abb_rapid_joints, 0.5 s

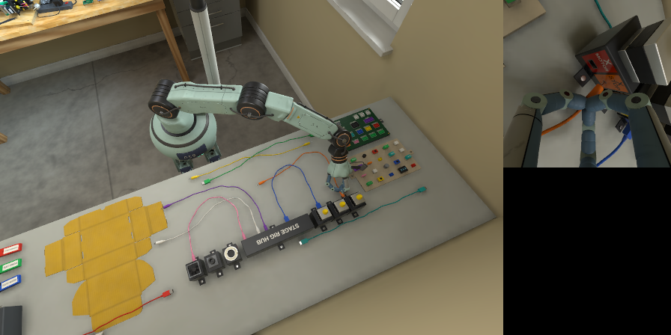R joints -53 66 48 -49 52 145, 531 536 34, 58 -6 -81, 32 -90 30, 0, tips 0 -9 133, 5 3 130, -7 6 134. Torso joints 282. Base. Camera 742 89 1019, -42 13 -90, 38 92 -4
MoveAbsJ [-53.4,65.9,48.1,-48.6,51.6,145.4], vmax, fine, tool0;
g_MoveTo 0.0;
Set_thumb [0.0,-8.9,133.3];
Set_index [5.5,2.7,130.3];
Set_middle [-6.5,6.3,134.3];
Set_torso [281.8];
Set_base [0.0,0.0,0.0];

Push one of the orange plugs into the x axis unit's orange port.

MoveAbsJ [-52.7,67.3,45.0,-47.6,52.2,143.4], vmax, fine, tool0;
g_MoveTo 12.2;
Set_thumb [0.0,9.1,118.3];
Set_index [-12.6,-7.3,112.3];
Set_middle [16.5,-9.7,109.3];
Set_base [0.1,0.0,0.0];
